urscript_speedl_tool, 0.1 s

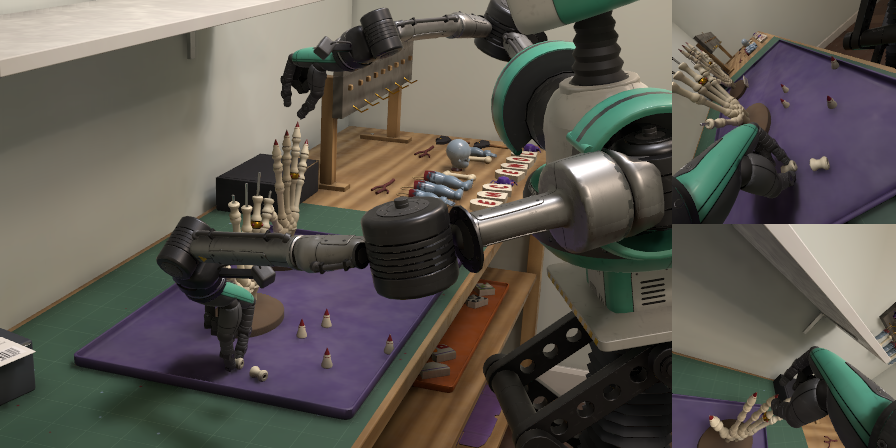R -60 342 1697, -29 92 26, -68 -39 62, 11, tips 15 29 124, 15 65 125, 6 44 74, -10 40 66, -21 39 60. L -127 624 1297, 0 100 0, -36 0 -93, 2, tips 15 -34 125, 16 -58 127, 7 -43 74, -10 -40 66, -22 -39 60. Base. Camera 644, 1 31 95, 100 -3 0

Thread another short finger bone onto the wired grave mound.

speedl(in_tool([0.000, 0.000, 0.000, 0.00, 0.00, 0.00]), a=5) # right
rq_move(227) # right
set_thumb([0.000, 0.000, 0.000]) # right
set_index([0.000, 0.000, 0.000]) # right
set_middle([0.000, 0.000, 0.000]) # right
set_ring([0.000, 0.000, 0.000]) # right
set_little([0.000, 0.000, 0.000]) # right
speedl(in_tool([0.000, 0.000, 0.000, 0.00, 0.00, 0.00]), a=5) # left
rq_move(255) # left
set_thumb([0.000, -0.026, -0.009]) # left
set_index([0.001, 0.018, -0.009]) # left
set_middle([0.000, 0.000, -0.015]) # left
set_ring([0.000, 0.000, -0.010]) # left
set_little([0.000, 0.000, -0.010]) # left
set_base([0.000, 0.000, 0.00])
